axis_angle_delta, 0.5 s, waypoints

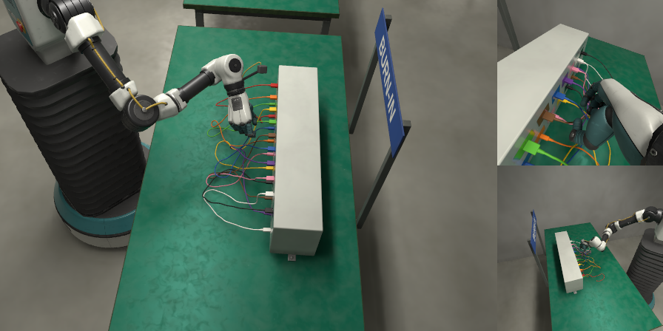R 334 -625 156, 29 -28 -91, -69 -73 0, 13, tips 17 27 106, 18 67 108, 6 43 74, -10 40 66, -22 40 59. Base. Camera -336 -1336 1344, 39 42 -82, 77 -64 3

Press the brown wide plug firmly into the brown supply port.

position: 0.8 -0.2 -1.3; gripper: 1.3; thumb: 0.0 0.0 0.0; index: 0.0 -0.1 0.0; middle: 0.0 0.0 0.0; ring: 0.0 0.0 -0.1; little: 0.1 0.0 -0.1
base: 0.0 0.0 0.0
